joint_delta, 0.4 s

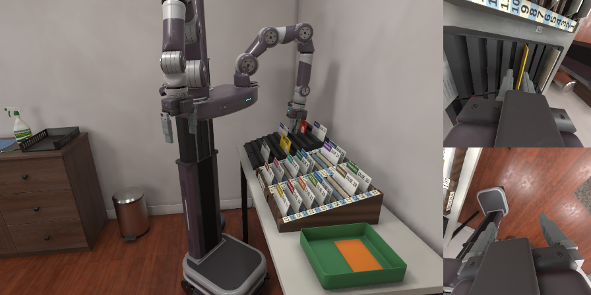R joints 55 1 27 124 0 28 -55, 215 -405 394, 0 0 -100, 0 -100 0, 94. L joints 44 42 32 109 6 7 -96, 243 358 193, -12 -13 -98, -71 -68 18, 20. Torso joints 953. Base. Camera 862 -950 671, -61 70 -37, 77 64 -5

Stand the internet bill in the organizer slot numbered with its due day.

R499499500501499499502500 L689520465465293550518500 B500500500
